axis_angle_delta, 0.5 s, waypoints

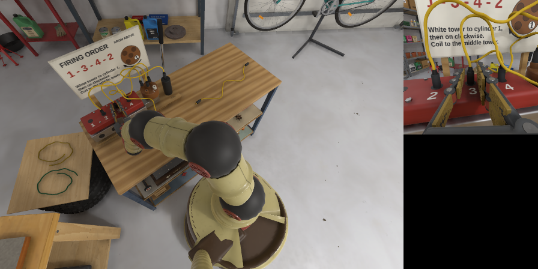R 793 139 148, 99 -14 1, -14 -99 1, 26. Base. Camera 28 154 956, 37 -30 -88, -62 -79 0

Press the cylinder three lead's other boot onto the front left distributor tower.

position: -4.0 -0.8 1.1; rotation: 0.84 0.16 -0.51 11.8
base: 0.0 0.0 0.0
